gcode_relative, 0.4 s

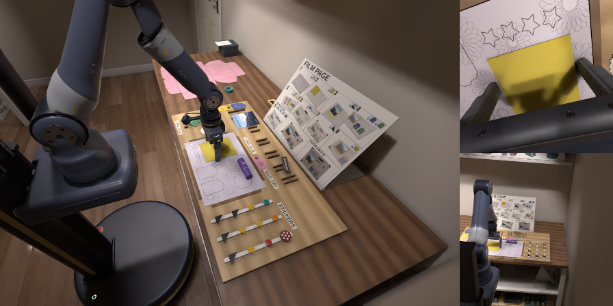R 452 9 30, 0 0 -100, -1 100 0, 110. Base. Camera 307 -550 594, 25 65 -72, 94 -35 1

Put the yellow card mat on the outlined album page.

G91 G1 X-0.3 Y0.3 Z8.0
